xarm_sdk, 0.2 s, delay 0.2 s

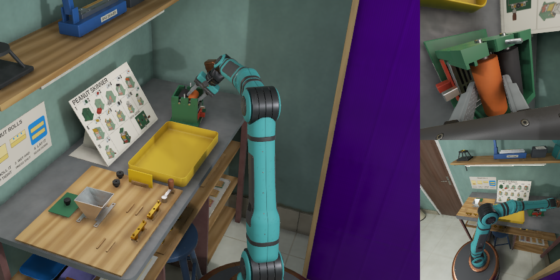R 797 308 115, 11 64 -76, 12 75 65, 41. Base. Camera -1182 163 1146, 84 3 -54, 5 -100 2
arm.set_servo_cartesian([797.0, 307.9, 114.5, 139.7, 0.4, 170.9])
arm.set_gripper_position(317)
base.move(0.0, 0.0, 0.0)

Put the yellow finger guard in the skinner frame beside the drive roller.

arm.set_servo_cartesian([797.4, 306.1, 115.7, 140.1, -0.1, 170.9])
arm.set_gripper_position(418)
base.move(0.1, -0.1, 0.0)
